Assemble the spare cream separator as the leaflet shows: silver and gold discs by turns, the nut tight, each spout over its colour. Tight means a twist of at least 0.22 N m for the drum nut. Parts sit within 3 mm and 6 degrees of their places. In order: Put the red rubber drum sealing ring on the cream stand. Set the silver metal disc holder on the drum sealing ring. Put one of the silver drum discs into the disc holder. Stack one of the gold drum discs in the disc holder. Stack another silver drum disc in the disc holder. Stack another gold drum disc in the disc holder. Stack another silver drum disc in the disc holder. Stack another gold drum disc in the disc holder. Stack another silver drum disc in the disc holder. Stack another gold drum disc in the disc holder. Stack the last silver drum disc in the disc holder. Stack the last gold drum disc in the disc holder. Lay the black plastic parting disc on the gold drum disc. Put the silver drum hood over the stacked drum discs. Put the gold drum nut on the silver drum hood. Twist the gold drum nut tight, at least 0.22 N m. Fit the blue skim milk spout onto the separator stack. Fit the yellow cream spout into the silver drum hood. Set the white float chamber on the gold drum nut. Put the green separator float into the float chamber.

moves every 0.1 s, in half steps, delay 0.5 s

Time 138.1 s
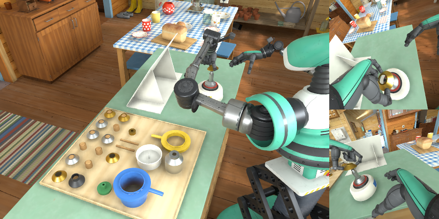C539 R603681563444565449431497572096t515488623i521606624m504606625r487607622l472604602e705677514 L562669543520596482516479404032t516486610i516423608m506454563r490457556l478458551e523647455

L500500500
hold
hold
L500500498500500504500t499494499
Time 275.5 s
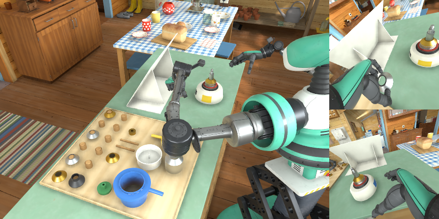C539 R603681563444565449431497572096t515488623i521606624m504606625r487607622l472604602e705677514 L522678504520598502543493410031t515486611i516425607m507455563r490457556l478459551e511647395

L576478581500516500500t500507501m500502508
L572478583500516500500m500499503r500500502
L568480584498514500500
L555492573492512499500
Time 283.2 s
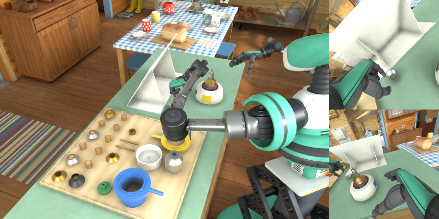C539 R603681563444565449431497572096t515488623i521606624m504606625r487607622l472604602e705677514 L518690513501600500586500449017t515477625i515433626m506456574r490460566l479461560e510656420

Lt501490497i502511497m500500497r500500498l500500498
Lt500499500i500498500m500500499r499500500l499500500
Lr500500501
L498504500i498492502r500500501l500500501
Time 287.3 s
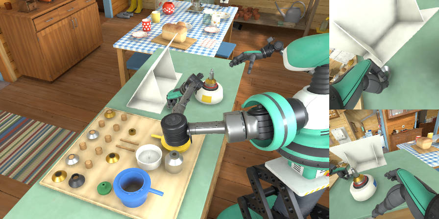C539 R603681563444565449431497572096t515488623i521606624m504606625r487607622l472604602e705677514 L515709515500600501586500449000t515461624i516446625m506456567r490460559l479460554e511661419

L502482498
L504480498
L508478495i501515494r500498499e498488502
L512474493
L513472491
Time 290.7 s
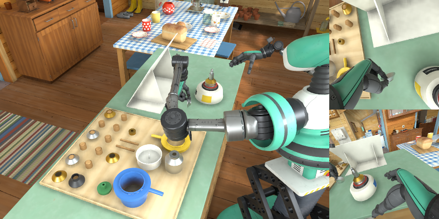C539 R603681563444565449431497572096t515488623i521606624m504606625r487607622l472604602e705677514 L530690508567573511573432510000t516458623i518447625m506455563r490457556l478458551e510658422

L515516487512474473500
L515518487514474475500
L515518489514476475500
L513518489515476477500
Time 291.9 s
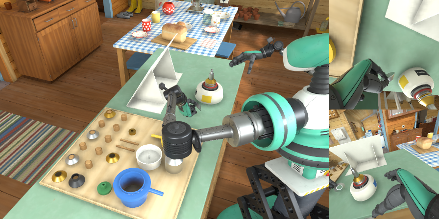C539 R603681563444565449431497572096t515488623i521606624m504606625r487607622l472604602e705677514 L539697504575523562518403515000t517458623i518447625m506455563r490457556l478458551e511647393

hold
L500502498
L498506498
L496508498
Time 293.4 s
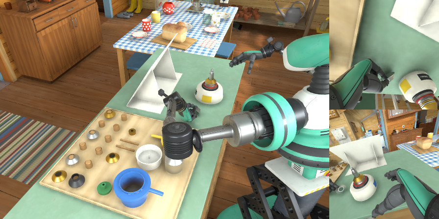C539 R603681563444565449431497572096t515488623i521606624m504606625r487607622l472604602e705677514 L538702503573521565516402514000t517458623i518447625m506455563r490457556l478458551e511647393

L481500487t498510501i498490500m500502505r500501503l501503503
L481498487t498509501m500501508r500502507l501502505
L481496487r500500504l500501503
L479494485i499499500m500500504r500500504l500500502
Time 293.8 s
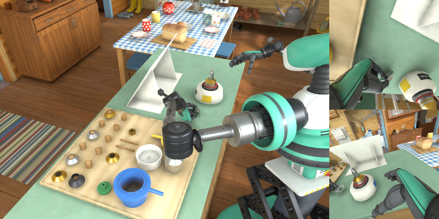C539 R603681563444565449431497572096t515488623i521606624m504606625r487607622l472604602e705677514 L537701503573521565516402514000t517460623i518444625m506455563r490457556l478458551e512646392

L479492483m500500502r500500502l500500502
L479486483m500500502r500500502
L481480485
L483472491m500499502r500501501l501500502
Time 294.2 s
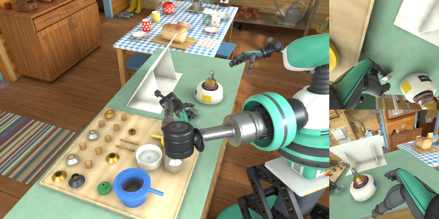C539 R603681563444565449431497572096t515488623i521606624m504606625r487607622l472604602e705677514 L534701500573521565516402514009t516470624i516435625m506457568r490458560l479461554e512644390

L492464495r500501501
L496464496r500501501
L498468498l500500501
L500482500r500500501
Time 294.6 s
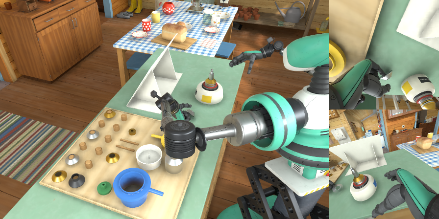C539 R602681563444565449431497572096t515488623i521606624m504606625r487607622l472604602e705677514 L529700497573521565516402514012t515472624i515434625m507457572r490459564l478461557e513641388

hold
hold
hold
hold
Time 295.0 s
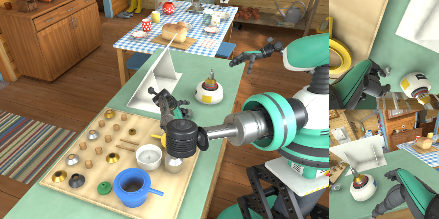C539 R602681563444565449431497572096t515488623i521606624m504606625r487607622l472604602e705677514 L527693496573521565516402514012t515472624i515434625m507456574r490460565l479461559e514638386

hold
Lt500501500i500498500
Lt499509501i499489502
Lt499522502i499478502
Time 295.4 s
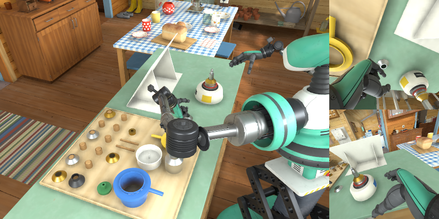C539 R603681563444565449431497572096t515488623i521606624m504606625r487607622l472604602e705677514 L527691496573521565516402514012t515472624i515434625m507456574r490460566l479461560e514638386

Lt501529500i500468499
Lt501528498i501472497
Lt501521497
hold
hold
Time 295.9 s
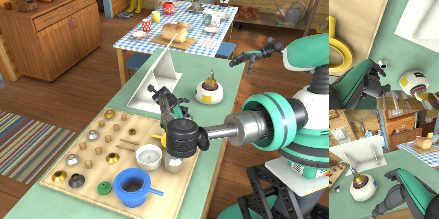C539 R603681563444565449431497572096t515488623i521606624m504606625r487607622l472604602e705677514 L527691496573521565516402514016t515474625i515431626m507456574r490460566l479461560e514638386

hold
L506488498498504502500t499495501i499506501
L512478495496508506500t500489501i500512501
L514476497493516512500t500485501i500516497
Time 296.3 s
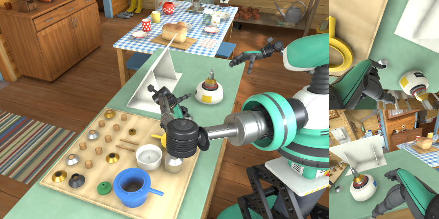C539 R603681563444565449431497572096t515488623i521606624m504606625r487607622l472604602e705677514 L527691496573521565516402514067t515508624i515396624m507456574r490460566l479461560e514638386

L510482501489522519500t500487496i500514492
L504488504488524525500t500488491i501513485
L502490504488526527500t501488483i501510486
L504490504488528527500t500492488i500503493
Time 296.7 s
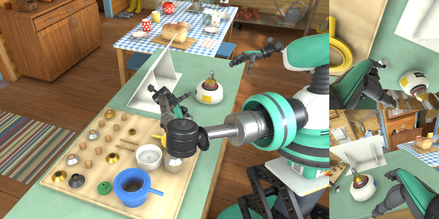C539 R602681563444565449431497572096t515488623i521606624m504606625r487607622l472604602e705677514 L527690495574521564516402514070t515511623i515396624m507456574r490460566l479461560e514638386

L506492504488528525500t500496492i500502497
L506494504490526527500t499499500
L506496504492526529500t500496500i501505498m500500498r500500498l500500498
L506496504496528528500t500498498i500501499m499500500r500500499l501500500
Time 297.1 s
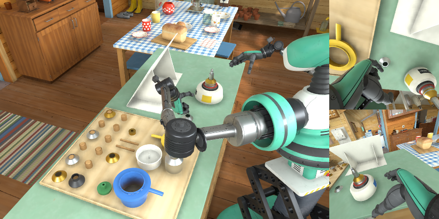C539 R603681563444565449431497572096t515488623i521606624m504606625r487607622l472604602e705677514 L529687495578535552531406517041t515493621i515417616m507456574r490460566l479461560e513641389

L506496504496528528500t500495497i500503499m500500499r500500499l500500499
L504498502498528528500t500501498i500498500m500500501r500500501l500500501e498510528
L504500502500528528500
L502500502502528528500t500502500
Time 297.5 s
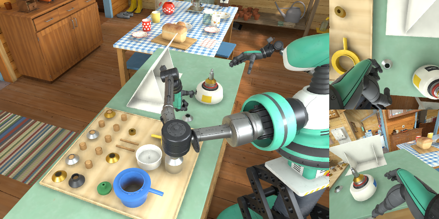C539 R602681563444565449431497572096t515488623i521606624m504606625r487607622l472604602e705677514 L530686495578553533551416516031t516485608i516423608m507456574r490460566l479461560e510650398

L502504504502528528500
L500504504504526528500
L500506502506526528500
L500506502508528528500
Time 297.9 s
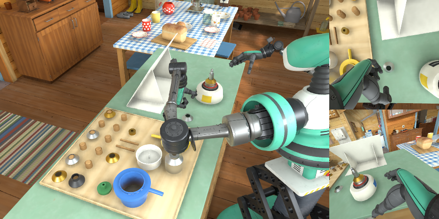C539 R603681563444565449431497572096t515488623i521606624m504606625r487607622l472604602e705677514 L531686495571568519567427508025t516481607i516425607m506456573r490460565l479461559e510654405

L500508502510528525500
L500510502510528525500
L500512500512528525500
L498512500514528523500
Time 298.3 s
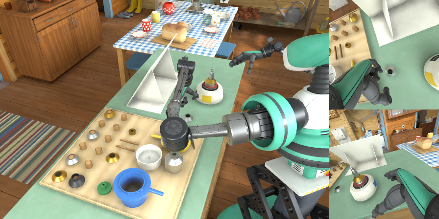C539 R603681563444565449431497572096t515488623i521606624m504606625r487607622l472604602e705677514 L530688495557582506582444491028t516483607i516423607m506456574r490460566l478461560e510655408

L498514500514528523500
L498516500515526521500
L498518500515528519500
L498518500515530517500
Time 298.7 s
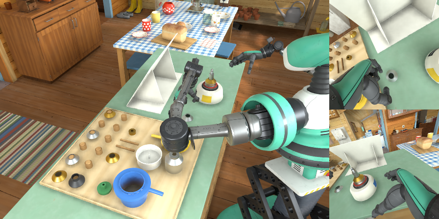C539 R603681563444565449431497572096t515488623i521606624m504606625r487607622l472604602e705677514 L530690495541591501587461471028t516483607i516423607m506456574r490460566l478461560e510655406

L498520498517530515500
L498524498517532511500
L498528498515532509500
L498530498510530505500
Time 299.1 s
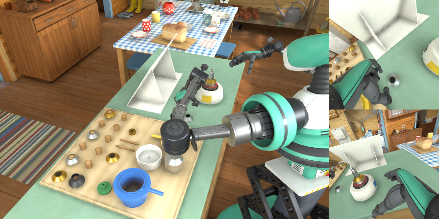C539 R603681563444565449431497572096t515488623i521606624m504606625r487607622l472604602e705677514 L529693496526597504584479450028t516483607i516423607m506456574r490460566l478461560e510652400

L498528500506526502500
L496520500504518498500
L498514500502510498500
L500506500
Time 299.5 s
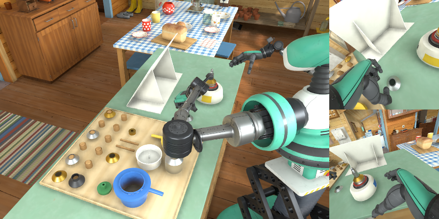C539 R603681563444565449431497572096t515488623i521606624m504606625r487607622l472604602e705677514 L528698496517598510573495432028t516483607i516423607m506456574r490460566l478461560e512645392

L500504500
hold
hold
hold
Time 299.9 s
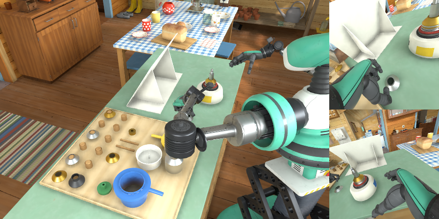C539 R603681563444565449431497572096t515488623i521606624m504606625r487607622l472604602e705677514 L527703496517598512559500419028t516483607i516423607m506456574r490460566l478461560e513641388

Lt499504504i499496505
hold
Lt499504504
hold
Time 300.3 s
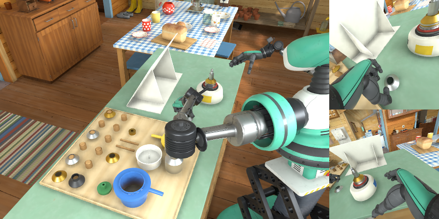C539 R603681563444565449431497572096t515488623i521606624m504606625r487607622l472604602e705677514 L527705496517598512558500418028t516483607i516423607m506456574r490460566l478461560e513641388

L504506504
L511520509
L513534511
L511542511
L507538508
L504528502
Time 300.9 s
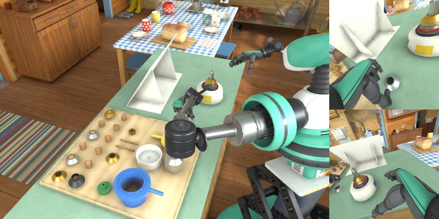C539 R603681563444565449431497572096t515488623i521606624m504606625r487607622l472604602e705677514 L527705496517598512558500418035t515488611i515419612m506456574r490460566l478461560e513640388

L502516500
L500510498
hold
hold
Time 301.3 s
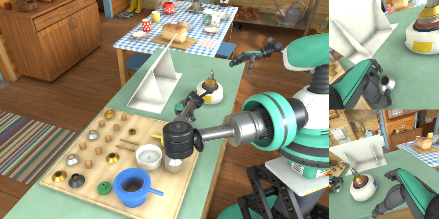C539 R603681563444565449431497572096t515488623i521606624m504606625r487607622l472604602e705677514 L529712498517598512558500418035t515488611i515419612m506456574r490460566l478461560e512645391

hold
Lt500500501i499500500
hold
Lt501500501
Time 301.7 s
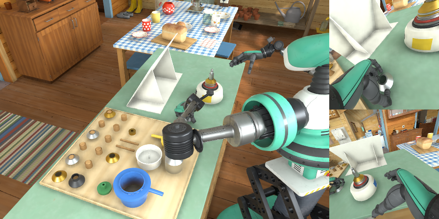C539 R603681563444565449431497572096t515488623i521606624m504606625r487607622l472604602e705677514 L530714498517598512557500418035t515488610i515419612m506456574r490460566l478461560e512647392

Li500499500
Lt501495496i501505496
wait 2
Lt499498500i500502500
Lt499493499i501508499m500501499r500500498l501500498
Lt500487498i502513498m500500497r500500497
Lt500486497i502514496l501500497
Lm500500497r500500497l501500497
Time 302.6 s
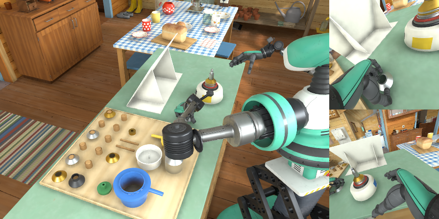C539 R603681563444565449431497572096t515488623i521606624m504606625r487607622l472604602e705677514 L530714498517598512557500418032t516485608i516421609m506456573r490460566l478461560e512647392

Lm500500497r500500497
Lm500500497r500500497l500500498
Lm500500497r500500497l500500498
hold
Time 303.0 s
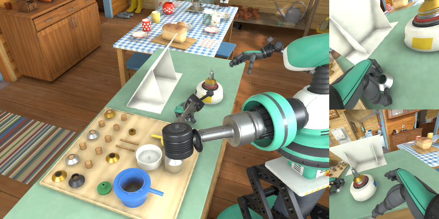C539 R603681563444565449431497572096t515488623i521606624m504606625r487607622l472604602e705677514 L530714498517598512558500418031t516485608i516421609m506456571r490460564l479461558e512647392

Lm500500497r500499497l500499498
hold
hold
Lm500499498r499499499l500499499
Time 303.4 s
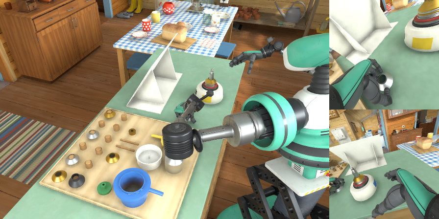C539 R603681563444565449431497572096t515488623i521606624m504606625r487607622l472604602e705677514 L530714498517598512558500418031t516485608i516421609m506456567r490460560l479461554e512647392

L500502500
L500500500
Lr500499499l500499499
L500498500
L500496500
L500494500
L500492498
L500490498
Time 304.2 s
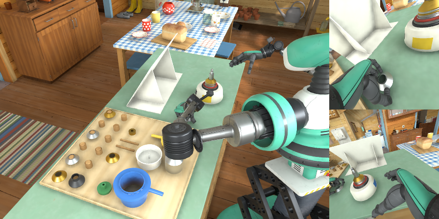C539 R603681563444565449431497572096t515488623i521606624m504606625r487607622l472604602e705677514 L530714498517598512558500418032t516485608i516421609m506455563r490458557l478459552e512647392

L500492500
hold
hold
hold
Lt500481495i503518494r500499500
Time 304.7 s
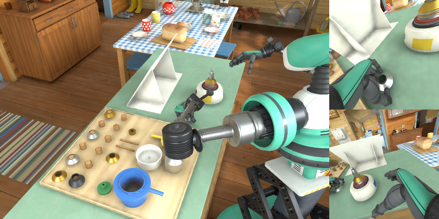C539 R603681563444565449431497572096t515488623i521606624m504606625r487607622l472604602e705677514 L530714498517598512558500418032t516485608i516421609m506455563r490458556l478458551e512647392

L500496500t500480494i503519493
L500484500i503520493
L500472500
L500468500
L500472498
L500484498
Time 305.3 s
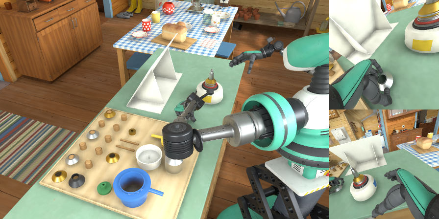C539 R603681563444565449431497572096t515488623i521606624m504606625r487607622l472604602e705677514 L530713498517598512558500418032t516485609i516421609m506455563r490458556l478458551e512646392

hold
L500498500
hold
L502496502
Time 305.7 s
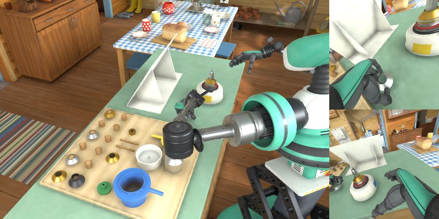C539 R603681563444565449431497572096t515488623i521606624m504606625r487607622l472604602e705677514 L529708499517598512558500418031t516484609i515421609m506455563r490457556l478458551e512645391

L509486511500504500500
L516470523498506498500
L529454542498512498500
L540442558498516498500
L549434569498518498500e489560583
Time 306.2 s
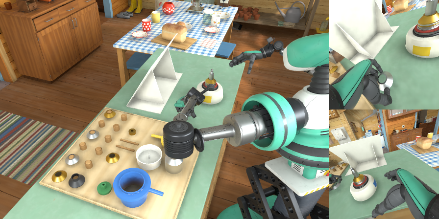C539 R602681563444565449431497572096t515488623i521606624m504606625r487607622l472604602e705677514 L529706498517598512558500418031t516484609i515421609m506455563r490457556l478458551e512644391

L551430573498520496500
L553428575500522496500
L551428573500520496500
L551428573500520498500
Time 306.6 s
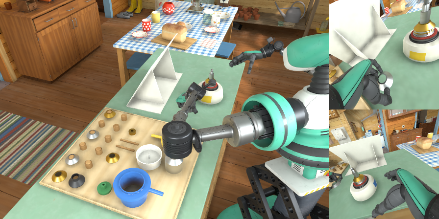C539 R602681563444565449431497572096t515488623i521606624m504606625r487607622l472604602e705677514 L533701503518598511554499416031t516484609i515421609m506455563r490457556l478458551e511649395

L553430573498520498500
L555436577498520498500
L555446577498520498500
L549472569492520497500
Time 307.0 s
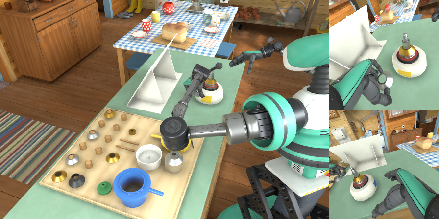C539 R602681563444565449431497572096t515488623i521606624m504606625r487607622l472604602e705677514 L542688515522597507543497410031t516484609i515421609m506455563r490457556l478458551e510660415

L538498556484516495500
L520524533476508494500
L507538514470502494500
L500538502470500494500
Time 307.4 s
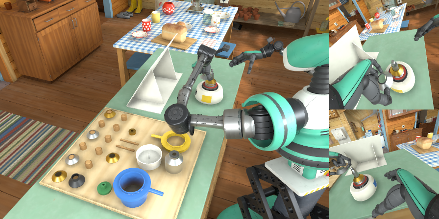C539 R602681563444565449431497572096t515488623i521606624m504606625r487607622l472604602e705677514 L554672532524597501528494404031t516484609i515421609m506455563r490457556l478458551e516662438

L500530500476500496500
L500520500484500497500
L500512500490498499500
hold
